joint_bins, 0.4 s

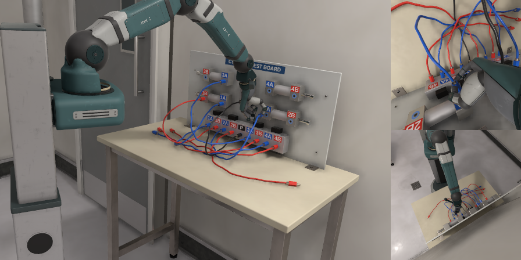R joints -12 57 74 27 -127, 744 107 1014, 72 -34 -60, -35 58 -74, 3, tips 16 33 107, 19 57 109, 7 45 62. Torso joints 795. Base. Camera -115 -1030 1396, 42 85 -31, 90 -43 5

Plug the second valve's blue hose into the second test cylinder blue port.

128 131 122 134 137 0 129 128 128 128 128 128 128 128 128 128 128 128 128
